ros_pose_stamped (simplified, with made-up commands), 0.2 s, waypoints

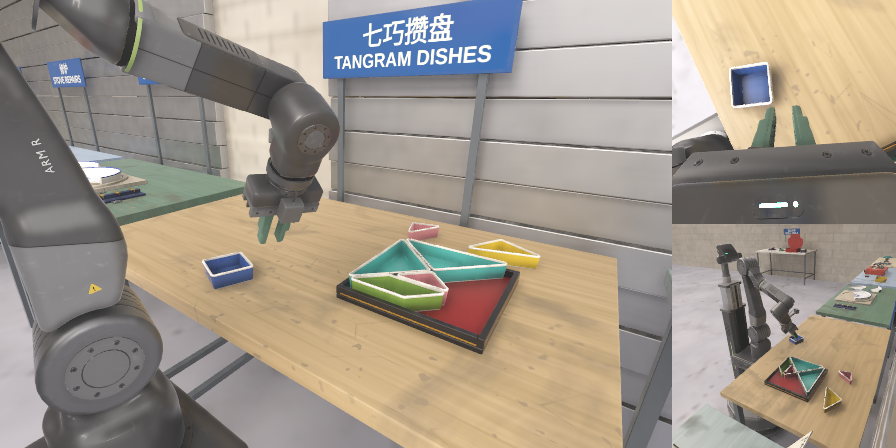R 340 -5 95, 14 50 -86, 92 -39 -8, 20. Base. Camera -52 -435 320, 76 56 -34, 60 -80 0
pose: {position: {x: 0.3395, y: -0.0047, z: 0.0954}, orientation: {x: -0.808, y: -0.525, z: -0.199, w: 0.178}}
gripper: {position: 0.0203}
base: {forward: 0.0000, left: 0.0000, turn_left: 0.000}

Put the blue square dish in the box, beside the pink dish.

pose: {position: {x: 0.3314, y: 0.0293, z: 0.0843}, orientation: {x: -0.802, y: -0.532, z: -0.200, w: 0.184}}
